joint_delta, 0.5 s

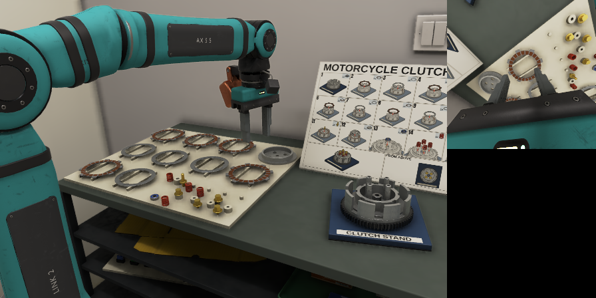R joints 21 -6 102 0 84 -77, 564 -190 992, -1 0 -100, -83 56 1, 53. Camera -292 -443 1312, 86 35 -37, 35 -94 -6

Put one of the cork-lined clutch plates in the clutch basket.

R473506566503425318500
